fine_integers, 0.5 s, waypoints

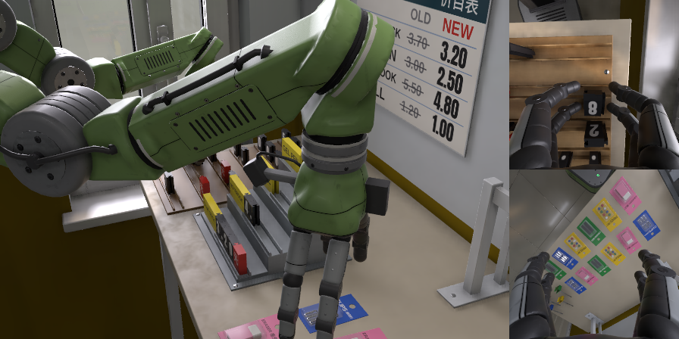R 337 -491 1052, 0 0 -100, 83 56 0, 126, tips 18 -74 147, 18 74 147, -18 74 147, -18 -74 147. L 524 226 869, -21 3 -98, 27 96 -2, 41, tips 19 28 147, 18 -28 146, -18 -28 146, -18 29 146. Base. Camera 30 -833 1429, 48 75 -46, 84 -55 -2
33675,-49059,105154,-14769,-27718,5,12610,1842,-7384,14667,1842,7366,14673,-1842,7367,14672,-1842,-7366,14673,52431,22610,86861,-4002,-29043,-79,4081,1861,2832,14679,1842,-2850,14636,-1842,-2809,14624,-1842,2874,14645,0,0,0

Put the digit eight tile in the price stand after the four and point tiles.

33681,-49052,105156,-14767,-27717,4,12610,1842,-7381,14669,1842,7362,14675,-1842,7362,14675,-1842,-7362,14675,52380,22605,86499,-4008,-29049,-69,4053,1861,2841,14677,1842,-2861,14630,-1842,-2109,14674,-1842,2486,14629,11,-10,-1
